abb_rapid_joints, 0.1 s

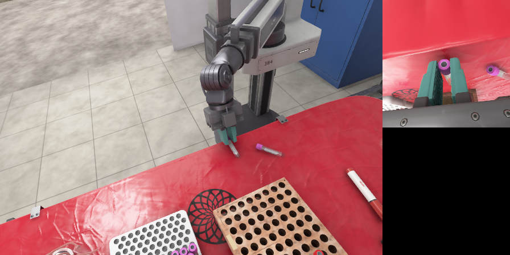R joints 49 24 24 17 -76 -51, 411 -339 31, 37 0 -93, 1 100 0, 15. Torso joints 471. Camera 817 -530 561, -67 14 -72, 34 93 -13
MoveAbsJ [49.2,23.8,23.8,17.0,-75.9,-50.9], vmax, fine, tool0;
g_MoveTo 14.6;
Set_torso [470.8];

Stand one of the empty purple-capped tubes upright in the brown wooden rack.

g_MoveTo 0.2;
Set_torso [494.3];
